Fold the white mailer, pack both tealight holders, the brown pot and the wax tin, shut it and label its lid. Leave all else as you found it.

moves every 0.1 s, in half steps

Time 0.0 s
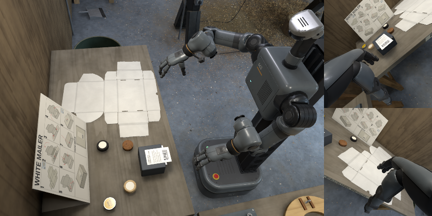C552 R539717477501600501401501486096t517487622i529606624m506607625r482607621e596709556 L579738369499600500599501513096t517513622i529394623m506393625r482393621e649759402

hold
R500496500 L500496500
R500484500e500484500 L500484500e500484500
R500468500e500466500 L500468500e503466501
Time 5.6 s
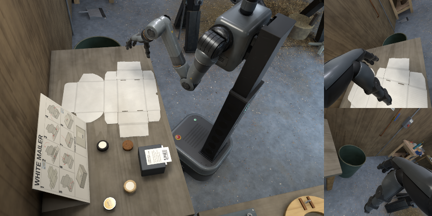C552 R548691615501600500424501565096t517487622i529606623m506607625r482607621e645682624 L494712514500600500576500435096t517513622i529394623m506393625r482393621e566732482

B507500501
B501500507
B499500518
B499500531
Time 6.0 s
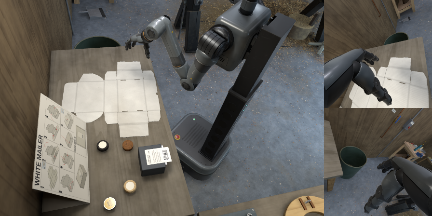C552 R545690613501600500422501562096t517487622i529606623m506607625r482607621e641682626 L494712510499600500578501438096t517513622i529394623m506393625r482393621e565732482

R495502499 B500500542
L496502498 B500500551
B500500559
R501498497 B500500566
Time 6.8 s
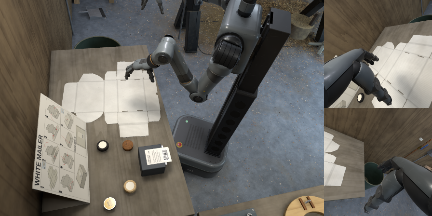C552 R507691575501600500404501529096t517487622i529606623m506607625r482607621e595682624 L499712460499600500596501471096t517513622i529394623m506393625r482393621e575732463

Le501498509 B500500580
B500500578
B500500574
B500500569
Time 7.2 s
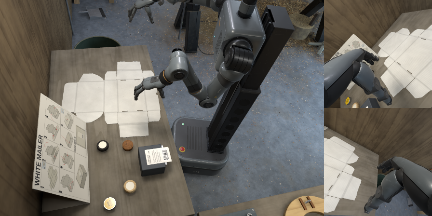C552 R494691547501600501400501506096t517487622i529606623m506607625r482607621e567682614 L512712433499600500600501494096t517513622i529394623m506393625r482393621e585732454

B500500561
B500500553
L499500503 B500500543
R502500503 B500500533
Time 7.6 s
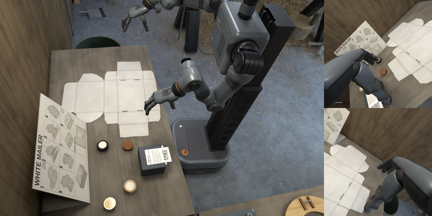C552 R488691527501600501400501491096t517487622i529606623m506607625r482607621e549682604 L523712417499600500600501509096t517513622i529394623m506393625r482393621e593732448

B500500522
R500500504 L499498503 B500500512
Le502502492
hold
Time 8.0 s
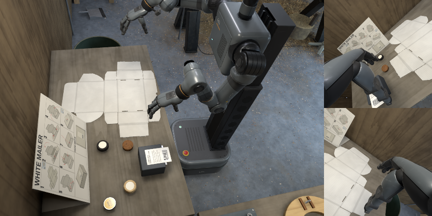C552 R487691523501600501401501488096t517487622i529606623m506607625r482607621e545682601 L526712415499600500599501512096t517513622i529394623m506393625r482393621e596732447

L500500500
hold
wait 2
Lm500502500
Lm500519499r501511501
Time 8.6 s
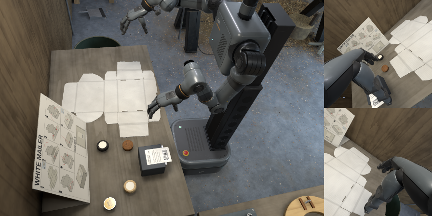C552 R487691523501600501401501488096t517487622i529606623m506607625r482607621e545683601 L525712415499600500599501512096t517513622i529394623m506394625r482393621e596732446

Lm500544486r504542495
Li500501500m500556464r505563468
Lm500543457r504553450
Lm500519468r501525456
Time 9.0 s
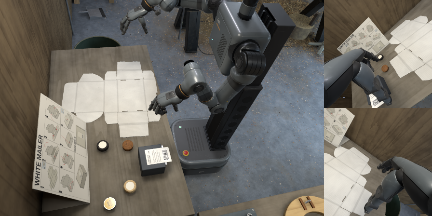C552 R487691523501600501401501488096t517487622i529606623m506607625r482607621e545683601 L525712415499600500599501512071t517513622i529395624m506454587r487459583e596732446

Lm500505486
Lm500502494r500501493
Lm500500495r500500495
Rm500498500
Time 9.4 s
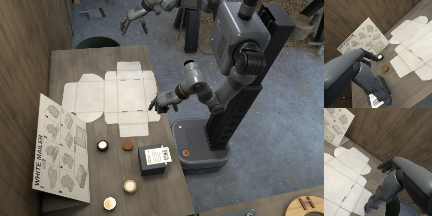C552 R487691523501600501401501488096t517487622i529606623m506607625r482607621e545683601 L525712415499600500599501512071t517513622i529395624m506456576r487461568e596732446

Rm500481499r501490501 Lr500499497
Rm500456486r504458495
Ri500499500m500444464r505437468
Rm500457457r504447448
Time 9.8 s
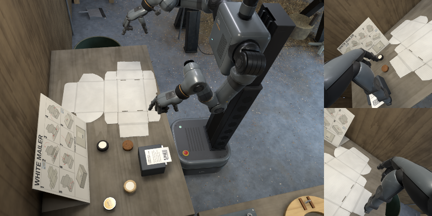C552 R487691523501600501401501488076t517487622i529605624m506554601r487552604e545683601 L525712415499600500599501512071t517513622i529395624m506456575r487460567e596732446

Rm500481468r501475453
Rm500495486
Rm500498494
Ri500499501m500500495r500500497 Li500501501
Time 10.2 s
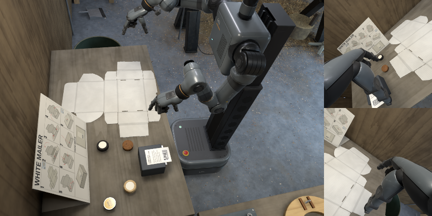C552 R487691523501600501401501488070t517487622i529605624m506543578r487540568e545683601 L525712415499600500599501512071t517513622i529395624m506456575r487460567e596732446

R492516502498492501500t500506502i499489502 L486510504501508502500t500494502i499511502e509502488
R479538503498478504500t500511502i498483500 L464526510502522503500t500489502i498517500e522504466
R469554507498470504500t500512502i499486499 L451538516502530503500t500488502i499514499e526504450
R466560509496468505500t500511500i499490493 L445542517503532505500t500489500i499510493e526502442
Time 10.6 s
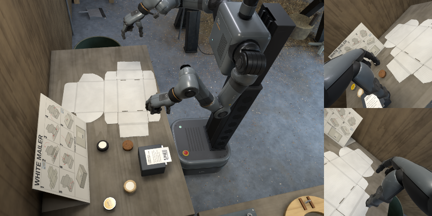C552 R483699524499600499404499472051t517498624i527588624m506544575r487540566e549685603 L518718417498600501600502496051t517502624i527412624m506456575r487460567e599733440

R467560508496468505500t500510494i499490486 L445542517503532505500t500490494i500510486e521498438
R467560508496468505500t500509491i499489486 L445540517504532507500t500491491i499511486e516492434
R467558508496468505500t500511485i499492491 L447540516504532507500t500489485i499509491e509490438
R466560506496468505500t500511488i500497497 L447542516504532507500t500489488i500503497e495490456
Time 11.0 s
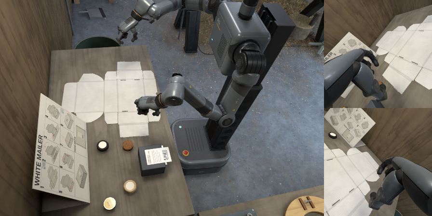C552 R476712525497600496414495449031t517512613i527576609m506544575r487540566e554689606 L506726421495600504596506472031t517488613i527425609m506456575r487460567e602731426

R468558505496468505500t500503497 L448540518503532505500t500497497
R467560508495468503500t500506500i499492498m500499499r500501499 L446540519503532505500t500494500i499508498m500500499r500500499
R467558508493468504500t500500498i500499500m500499500r500501500 L443540518504532507500t500500498i500501500m500501500r500500501
R466560506494468506500t500502497 L445540517504532507500t500498497r500500501
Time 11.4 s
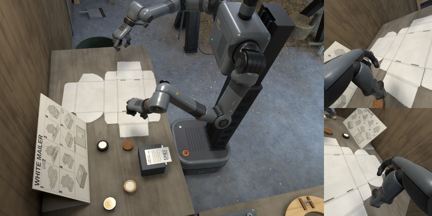C552 R469725527496599491429490430024t517517609i526572609m506543574r487541566e555691605 L494735425493599508586510451024t517483609i526428609m506456574r487460567e596729422

R468558505496468505500m500500501r500500501 L447540516503532505500m500500501
R468556505496468505500t500501499i500498499 L447540516503532505500t500499499i500502499r500500499
R468558505496468505500i500501500 L445540517503532505500i500499500r500500499
R469560507498468504500i500501500 L447540516501532506500i500499500
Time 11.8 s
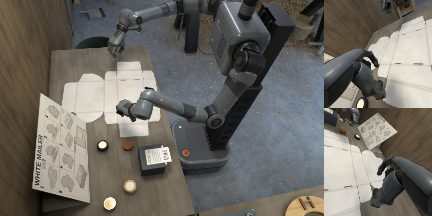C552 R462738528495599487448486416024t517518608i526573609m506544575r487541567e552694601 L482744428493599512572513432024t517482608i526427609m506456575r487460566e586725419

R467558508498468504500 L447540516501532506500
R467558508496468505500 L448540518504532507500
R469560507496468505500 L447540516503530505500
R471560506498470504500 L447542516503530505500
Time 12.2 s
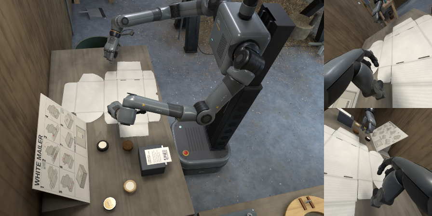C552 R455750530496598483470482406024t517518608i526574609m506544575r487541567e545696591 L470753432492599515553517417024t517482608i526426609m506456575r487460566e573718418

R474560504498474504500 L453546515503528505500
R479562503498478504500 L462550511502522503500
R485564502499484503500 L475556508499516503500
R492566502501490502500 L484560505499510503500
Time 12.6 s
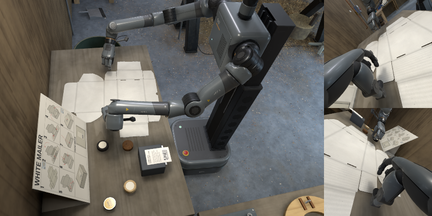C552 R450764530497598480484480403024t517518608i526574609m506544575r487541567e536697576 L463764434493598518539520410024t517482608i526426609m506456575r487460566e558708421

R498550501 L492548502501506502500
R501522502 L498522501
R499504503501500502500
hold
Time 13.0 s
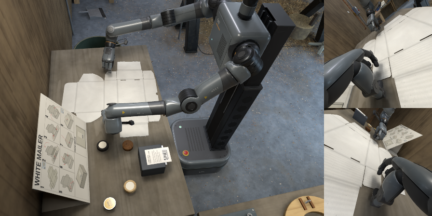C552 R450769530497598480486480403024t517518608i526574609m506544575r487541567e534696570 L462769435492598519538520410024t517482608i526426609m506456575r487460566e554704423

hold
hold
hold
R499506503 L500506500
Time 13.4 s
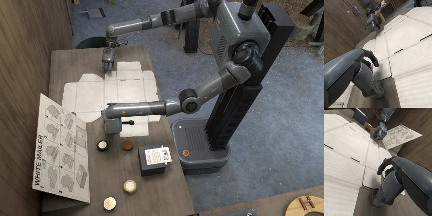C552 R450769530497598480486480403024t517518608i526574609m506544575r487541567e534696570 L462769435492598519538520410024t517482608i526426609m506456575r487460566e554704423

R499512505 L501512502
R499514505 L499516503
R499514505 L498516501
R499510503
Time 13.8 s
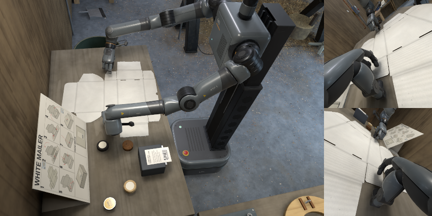C552 R450772532497598480485480403024t517518608i526574609m506544575r487541567e532695566 L462772435492598519538520410024t518482607i526426609m506456575r487460566e552702424

hold
hold
hold
R498502504e482476462 L501506502
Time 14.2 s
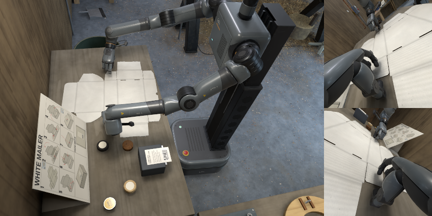C552 R449772532496598480486480403024t517518608i526574609m506544575r487541567e531694565 L462772435492598519538520410024t517482607i526426609m506456575r487460566e552701424

R503510501e473464439 L500512500
R509510492499498498500e484476458
R506508494 L503510501t499500501
R497502499502500499500
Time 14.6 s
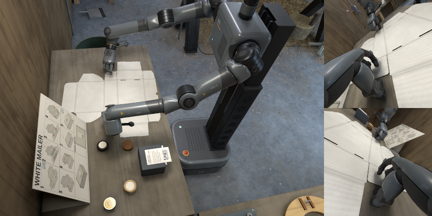C552 R450773531497598480486480403024t517518607i526574609m506544575r487541567e528689556 L462772435492598518538520410023t518481606i526426609m506456575r487460566e550700425

L503510501500500500500
Lt499501502
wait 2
Lt499502502
Lt499502503
Lt498502503
